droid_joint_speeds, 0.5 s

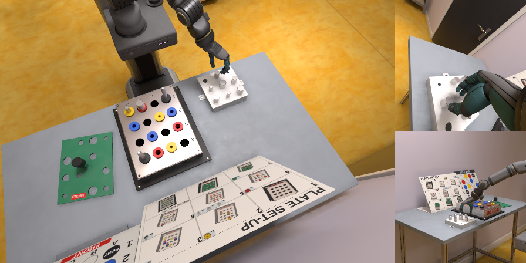R joints -10 19 17 103 4 23 -14, 499 239 74, 0 0 -100, 81 58 0, 28, tips 13 19 105, 17 59 106, 3 60 105. Torso joints 493. Base. Camera 925 -18 660, -35 13 -93, 39 92 -1

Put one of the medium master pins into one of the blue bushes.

[-0.02, 0.13, -0.02, 0.08, -0.02, -0.20, -0.01, 0.81, 0.000, 0.014, 0.000, 0.000, -0.014, 0.000, 0.002, -0.018, 0.000, 0.000, 0.000, 0.000, 0.000]
